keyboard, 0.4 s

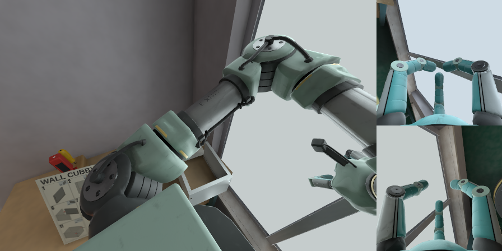R 446 706 -149, 60 80 -8, -75 59 30, 50, tips 0 -33 147, 28 16 147, -29 17 146. L 360 293 154, 45 73 51, 33 -67 66, 16, tips 0 16 132, 13 -8 133, -14 -8 133. Base. Head 55 40. Camera 1509, 0 64 77, 100 0 0

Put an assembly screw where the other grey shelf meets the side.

L> a42 f35 w74 k7 q6 l2
